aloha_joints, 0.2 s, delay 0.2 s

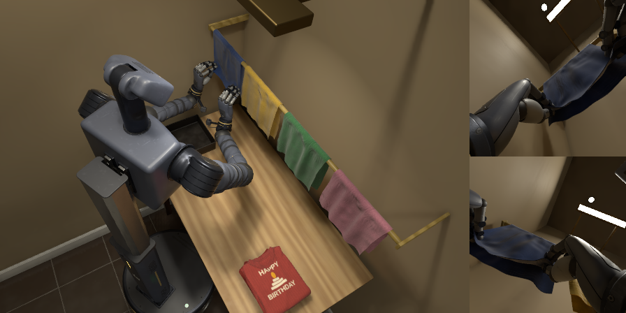R joints 40 4 -75 57 59 84 -61, 602 39 1193, 90 1 44, -42 25 87, 0, tips 16 43 123, 21 56 126, 5 55 125, -12 51 122, -28 52 109. L joints 37 8 -14 34 6 86 17, 677 203 1181, 83 -33 44, 43 -13 -90, 0, tips 14 -39 126, 21 -50 125, 4 -48 126, -12 -47 122, -28 -49 109. Torso joints 881. Base. Camera -346 -604 2248, 50 32 -81, 59 -81 4
[0.641, 0.144, -0.252, 0.588, 0.103, 1.501, 0.305, 0.00, 0.014, -0.039, 0.126, 0.021, -0.050, 0.125, 0.004, -0.048, 0.126, -0.012, -0.047, 0.122, -0.028, -0.049, 0.109, 0.704, 0.072, -1.303, 0.995, 1.025, 1.465, -1.070, 0.00, 0.016, 0.043, 0.123, 0.021, 0.056, 0.126, 0.005, 0.055, 0.125, -0.012, 0.051, 0.122, -0.028, 0.052, 0.109, 0.881, 0.000, 0.000, 0.000]

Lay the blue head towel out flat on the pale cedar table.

[0.486, 0.211, -0.234, 0.884, 0.118, 1.343, 0.305, 0.00, 0.017, -0.061, 0.117, 0.020, -0.039, 0.121, 0.005, -0.042, 0.123, -0.012, -0.047, 0.122, -0.028, -0.050, 0.109, 0.665, 0.104, -1.318, 1.166, 1.077, 1.408, -1.205, 0.00, 0.017, 0.054, 0.118, 0.020, 0.045, 0.122, 0.005, 0.051, 0.123, -0.012, 0.050, 0.122, -0.028, 0.051, 0.109, 0.880, 0.000, 0.000, 0.000]
